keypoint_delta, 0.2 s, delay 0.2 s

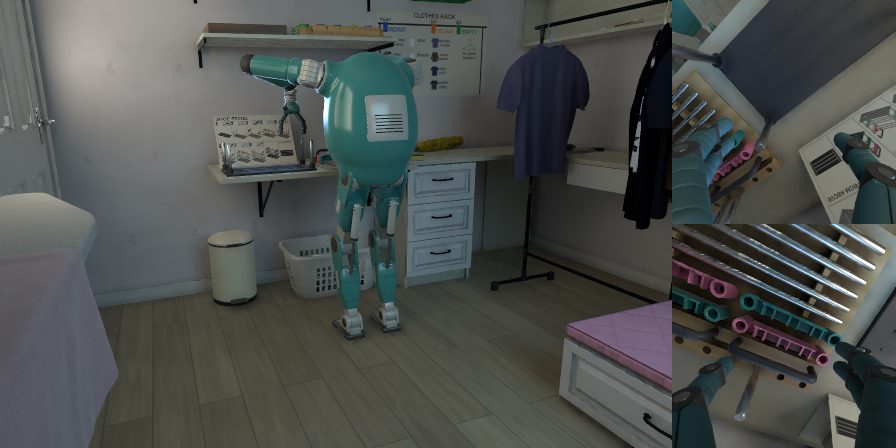R -6 168 2601, -2 100 0, -68 -2 -74, 110, tips 0 -64 145, 12 63 147, -12 63 147. L -227 130 2496, 2 100 0, -93 1 37, 111, tips 0 64 146, 12 -64 147, -12 -63 147. Base. Camera 1067, -1 24 97, 100 2 0

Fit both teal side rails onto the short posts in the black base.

R559519526516499487487501518t500500500i500500500m500500500 L597505532488499468513499533t500501500i500500500m500500500 B500500500
